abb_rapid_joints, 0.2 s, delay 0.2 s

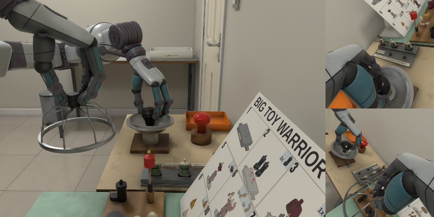R joints 144 34 -80 132 82 -76 63, 523 78 269, 0 0 -100, 76 65 1, 14, tips 22 39 153, 30 74 155, 6 72 155. L joints 17 80 30 129 84 -68 11, 573 402 120, -1 -2 -100, -91 42 1, 47, tips 22 -23 153, 31 -91 155, 5 -91 155. Torso joints 281. Camera 803 -352 416, -23 91 -34, 97 24 -1
T_ROB_R: MoveAbsJ [144.4,34.3,-80.4,132.2,81.8,-75.8,62.8], vmax, fine, tool0;
T_ROB_R: g_MoveTo 13.5;
T_ROB_R: Set_thumb [21.9,39.4,153.1];
T_ROB_R: Set_index [30.3,74.3,154.8];
T_ROB_R: Set_middle [5.8,72.4,154.6];
T_ROB_L: MoveAbsJ [16.9,79.5,30.2,128.9,83.6,-68.1,10.5], vmax, fine, tool0;
T_ROB_L: g_MoveTo 47.0;
T_ROB_L: Set_thumb [22.1,-23.4,153.0];
T_ROB_L: Set_index [30.7,-90.9,154.6];
T_ROB_L: Set_middle [5.2,-90.7,154.7];
Set_torso [281.3];

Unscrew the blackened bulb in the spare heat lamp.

T_ROB_R: MoveAbsJ [144.4,34.3,-80.3,132.3,81.9,-75.8,62.9], vmax, fine, tool0;
T_ROB_R: g_MoveTo 0.0;
T_ROB_R: Set_thumb [23.3,53.4,149.2];
T_ROB_R: Set_index [29.5,63.1,151.0];
T_ROB_R: Set_middle [5.6,68.7,152.7];
T_ROB_L: MoveAbsJ [16.7,87.6,26.6,136.7,62.5,-77.2,60.7], vmax, fine, tool0;
T_ROB_L: g_MoveTo 32.3;
T_ROB_L: Set_thumb [22.4,-39.3,150.0];
T_ROB_L: Set_index [29.8,-76.7,151.5];
T_ROB_L: Set_middle [5.7,-82.8,152.5];
